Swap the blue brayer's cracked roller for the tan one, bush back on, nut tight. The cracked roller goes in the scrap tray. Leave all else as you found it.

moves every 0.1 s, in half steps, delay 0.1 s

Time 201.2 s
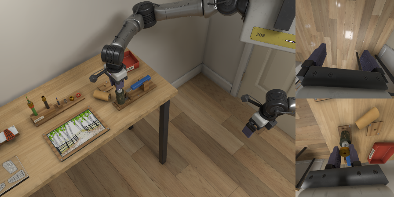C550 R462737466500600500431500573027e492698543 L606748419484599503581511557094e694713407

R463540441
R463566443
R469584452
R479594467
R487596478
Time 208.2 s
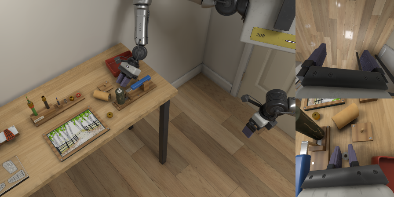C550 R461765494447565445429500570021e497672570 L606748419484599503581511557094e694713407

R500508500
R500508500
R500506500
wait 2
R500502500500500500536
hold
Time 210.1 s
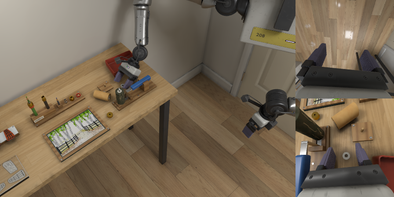C550 R461764494446565446430500571057e497672571 L606748418484599503581511557094e694713407

R496422488499530508500e508480515
R497426482497534508500e503492504
R500432474495536509500e497508494
R501442467497536510500
R502450457496534513500
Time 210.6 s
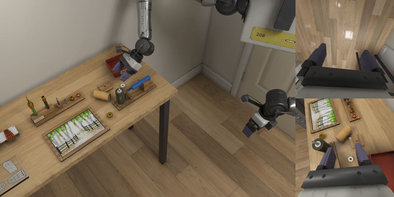C550 R461744490429559463452498588057e498667572 L606748419484599503581511557094e694713407

R503460449494534513500
R504474441494534513500
R505490437494534515500
R506508441494530515500
R505530453496526513500
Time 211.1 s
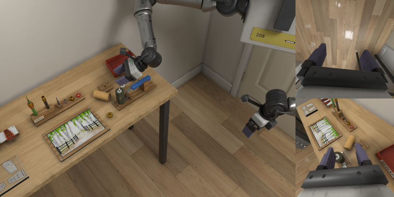C550 R461735476414549486483498598057e493685559 L606748419484599503581511557094e693714407

R502546471497518508500
R500558488497508505500
R500554498498502502500
R500542502
R500524500
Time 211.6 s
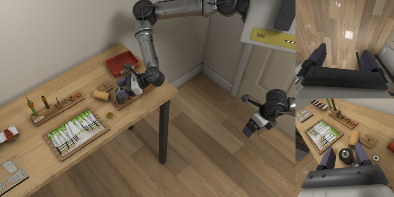C550 R462748469410543497497500600057e493701546 L606748419484599503581511557094e693714407

R500510500
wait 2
R500500500500500500460
R500500500500500500460
R500500500500500500460
hold
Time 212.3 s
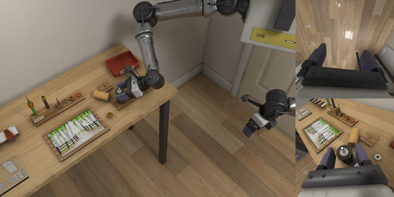C550 R462750469410542496496500600057e493701546 L606748419484599503581511557094e694714407

R500498500500500500460
R500498500500500500460
R500500500500500500461
hold
R500496500
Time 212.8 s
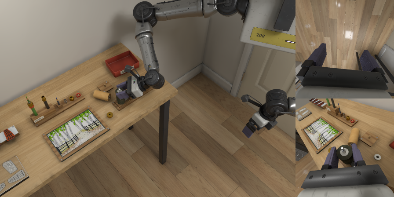C550 R462750469410543496496500600039e493701546 L606748419484599503581511557094e694714407

R500478500
R500456500
R500438500e495468509
R500424500
R498420500
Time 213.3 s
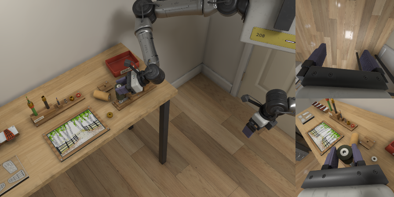C550 R462737469410543496496500600039e492695548 L606748419484599503581511557094e694713407

R498424500
R500430500
R500440502
R496460515505500493500
R492478531510500484500
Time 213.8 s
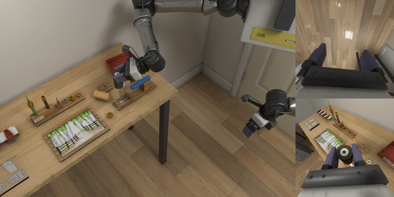C550 R462721469410543497496500600039e492690551 L606748418484599503581511557094e694713407

R488494558514498474500
R483504579521498463500
R483514591525496452500
R485520591524494444500
R486524589524492442500
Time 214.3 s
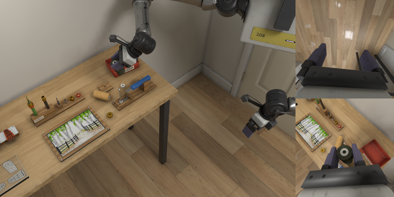C550 R458722488429571505491484598039e495676565 L606748419484599503581511557094e694713407

R490528584524490440500
R491532580522488440500e517476532
R493534576518488441500e511490523
R492540574516486439500
R494546572511484438500
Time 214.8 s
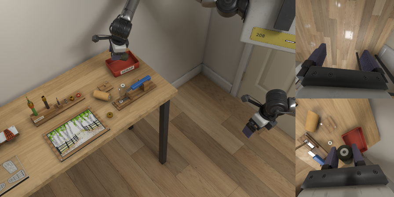C550 R456730511476596516469477592039e500666575 L606748419484599503581511557094e694714407

R496558569509484438500
R497566563508486440500
R499574547504488447500
R501574532502490455500
R500560516502492471500
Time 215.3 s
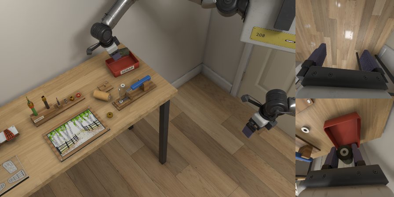C550 R455748527527594521449495586039e497672571 L606748419484599503581511557094e694713407

R501542506500496488500
R500522502499498496500
hold
hold
hold
R500518498
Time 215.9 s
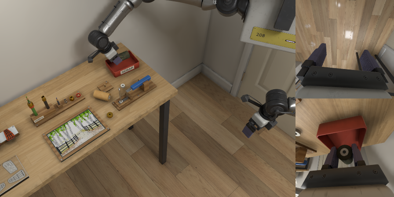C550 R455756528536591522446500584039e495678565 L606748419484599503581511557094e694713407

R500538500
R502546500
R500540500
R500528500
R500518500
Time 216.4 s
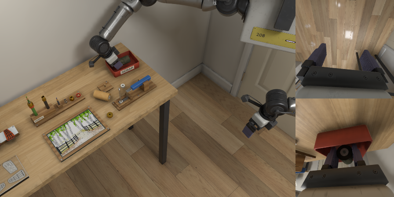C550 R455764528536591522446500584039e494682562 L606748419484599503581511557094e694713407

hold
R500502500502500500500
hold
hold
R500500500500500500517
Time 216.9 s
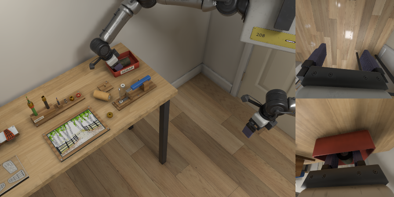C550 R455767528536591523446500584039e494683561 L606748419484599503581511557094e694713407

hold
hold
hold
hold
hold
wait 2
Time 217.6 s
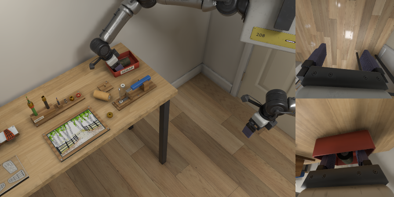C550 R455767528536591523446500584056e494683562 L606748419484599503581511557094e694713407

R500488500
R500468500
R498454500
R498450500
R494456489500506502500
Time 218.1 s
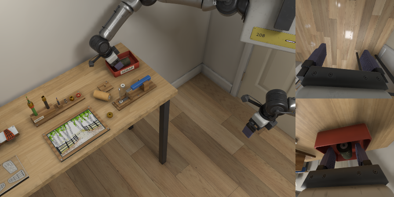C550 R455761528536591523446500584056e494680564 L606748419484599503581511557094e694713407

R488468473501512506500
R478482449500522512500
R467490426501534520500
R459496413499546524500
R456502407498552527500
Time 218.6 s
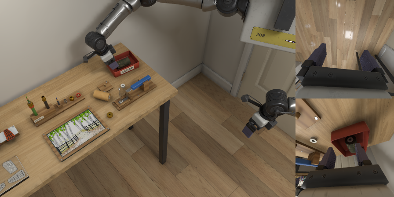C550 R450753518530594518462495592056e493682561 L606748419484599503581511557094e694713407

R456506405498556527500
R456506403495558525500
R456506405493554521500
R459506413492546517500e500524431
R466504430494534513500
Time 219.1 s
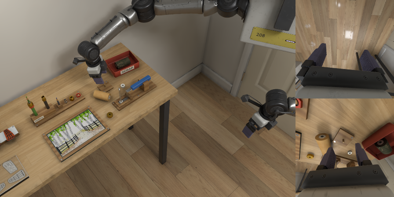C550 R438754492514599503513495599056e491692544 L606748418484599503581511557094e694713407

R475502449495522511500
R486502470497512507500
hold
hold
R500500500500500500500
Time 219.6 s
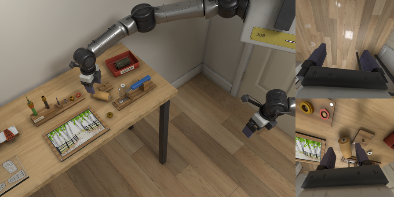C550 R432755480507600498532500595056e491695533 L606748418484599503581511557094e694713407

hold
hold
R500520500
R500540500
R502550498
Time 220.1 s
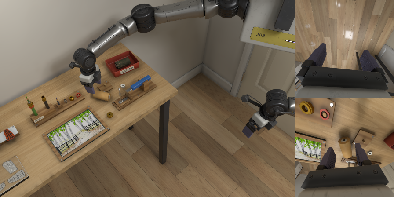C550 R432756480507600498532500595056e491696532 L606748419484599503581511557094e694713407

R502546498500498500500
R502536498
R500522500
R498512500
hold
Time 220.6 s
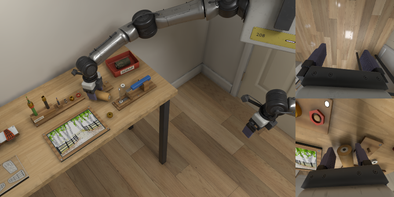C550 R433767480507600498531500595056e493701529 L606748419484599503581511557094e694713407

hold
R500498500
R500498500500500500460
R500500500500500500460
R500500500500500500460
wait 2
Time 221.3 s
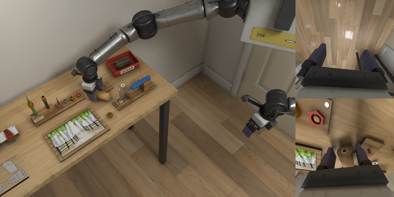C550 R432767480507600498531500595055e493701528 L606748419484599503581511557094e694713407

R500500500500500500460
R500500500500500500490
R500500500500500500490
R500500500500500500490
hold
Re504514501
Re506522501
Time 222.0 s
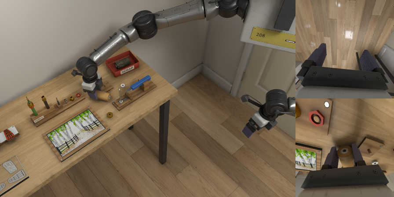C550 R432767480507600498531500595039e493701528 L606748419484599503581511557094e694713407

Re506524499
Re506522499
Re508522499
Re510524497
Re509524495
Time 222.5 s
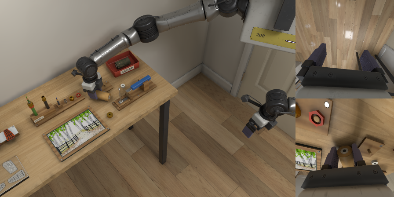C550 R432767480507600498531500595039e495707528 L606748419484599503581511557094e694713407

Re509522493
Re511522490
Re510522488
Re512524488
Re510522486
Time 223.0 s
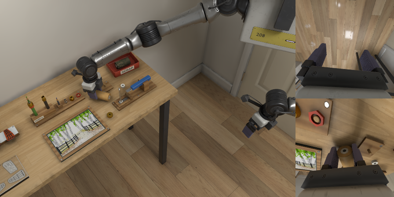C550 R432767480507600498531500595039e497713526 L606748419484599503581511557094e694713407

Re512520484
Re512520482
Re512520482
Re513518480
Re513516478
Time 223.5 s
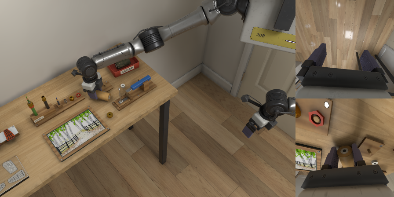C550 R432767480507600498531500595039e500719522 L606748419484599503581511557094e694714407

Re513514476
Re512514474
Re512512474
Re512508474
Re512506472
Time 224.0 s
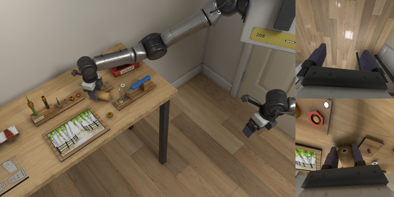C550 R432767480507600498531500595039e504723514 L606748419484599503581511557094e694713407

Re512504472
Re512504470
Re512502470
Re510498470
R500488500
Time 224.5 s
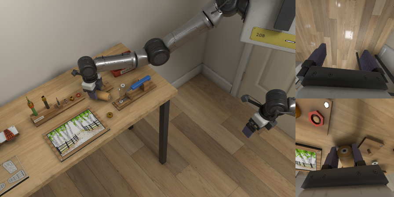C550 R432767480507600498531500595039e507724507 L606748419484599503581511557094e694714407

R500468500e504496487
R498444500504500512500e514512488
R498422498507498531500
R504414497511496547500
R512416496514496557500
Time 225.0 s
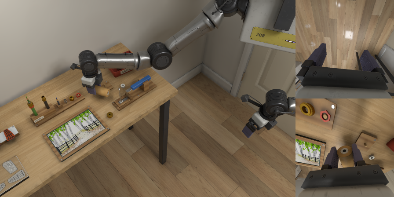C550 R432756480495600500531501595039e510728504 L606748418484599503581511557094e694713407

R517420492515496562500
R523426489515496562500
R531432488515498562500e538550525
R536438487517498562500e538548527
R544442484517496562500
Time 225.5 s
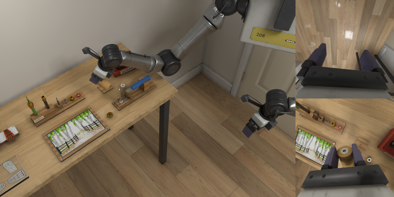C550 R437735478443581513527504596039e521743509 L606748419484599503581511557094e694713407

R550446481517496562500
R556452480517498562500
R563460477517500560500
R565470476516500554500
R562484479512498543500
